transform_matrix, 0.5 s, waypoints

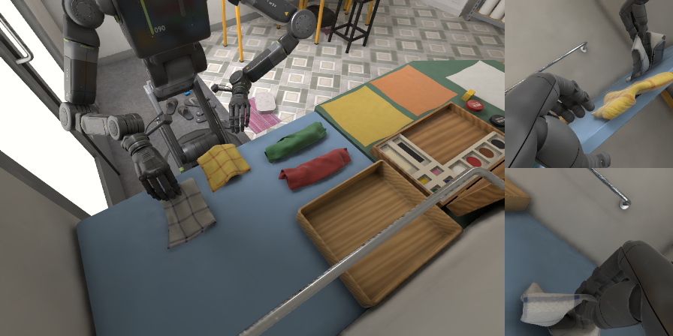R 569 -231 97, 56 6 -83, 82 8 56, 0, tips 15 37 125, 22 50 126, 4 49 126, -13 47 121, -27 49 109. L 387 51 20, 65 -40 -64, -55 34 -76, 53, tips 15 -13 124, 21 -81 126, 4 -81 125, -12 -82 122, -28 -83 109. Base. Camera 956 -213 663, -50 29 -82, 53 85 -2
right matrix: -0.100 0.822 0.560 0.569 0.995 0.082 0.058 -0.231 0.001 0.563 -0.826 0.097; gripper: 0.000; thumb: 0.015 0.037 0.125; index: 0.022 0.050 0.126; middle: 0.004 0.049 0.126; ring: -0.013 0.047 0.121; little: -0.027 0.049 0.109
left matrix: -0.526 -0.547 0.651 0.387 -0.850 0.340 -0.402 0.051 -0.001 -0.765 -0.644 0.020; gripper: 0.053; thumb: 0.015 -0.013 0.124; index: 0.021 -0.081 0.126; middle: 0.004 -0.081 0.125; ring: -0.012 -0.082 0.122; little: -0.028 -0.083 0.109
base: 0.000 0.000 0.000

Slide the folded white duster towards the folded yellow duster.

right matrix: -0.103 0.673 0.733 0.482 0.995 0.072 0.074 -0.230 -0.003 0.736 -0.677 0.052; thumb: 0.016 0.048 0.122; index: 0.020 0.043 0.123; middle: 0.004 0.045 0.125
left matrix: -0.526 -0.548 0.651 0.387 -0.850 0.339 -0.402 0.050 -0.001 -0.765 -0.644 0.020; little: -0.028 -0.084 0.109
